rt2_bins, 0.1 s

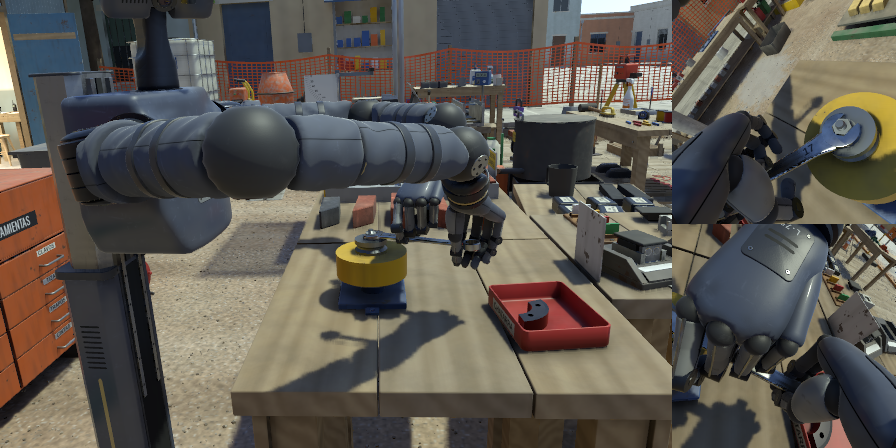R 568 -73 102, -12 7 -99, 43 90 1, 0, tips 16 44 123, 23 54 127, 4 48 124, -12 45 121, -28 49 109. L 492 -36 114, 0 -5 -100, 42 91 -5, 18, tips 17 -24 106, 17 -70 107, 6 -43 74, -10 -40 66, -21 -39 59. Base. Camera 509 -910 415, -16 94 -29, 99 15 -5

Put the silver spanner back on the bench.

0 128 128 128 128 129 128 255 129 129 127 128 128 128 128 128 128 128 128 128 128 128 128 128 128 128 128 128 128 208 128 130 129 128 126 129 128 127 129 128 128 128 128 128 128 128 128 128
